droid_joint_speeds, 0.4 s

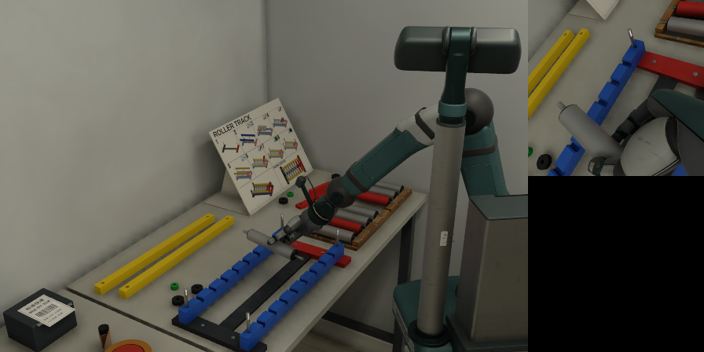R joints -61 8 129 4 107, 286 469 131, -20 84 -51, 76 -19 -61, 14, tips 23 27 124, 15 67 125, 6 45 63. Torso joints 499. Base. Camera -1103 579 955, 91 -6 -41, -7 -100 -2

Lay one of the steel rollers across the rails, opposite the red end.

[-0.44, 0.20, -0.23, 0.09, 0.51, 1.00, -0.006, 0.000, 0.000, 0.000, 0.000, 0.000, 0.000, 0.000, 0.000, 0.000, 0.000, 0.000, 0.000]
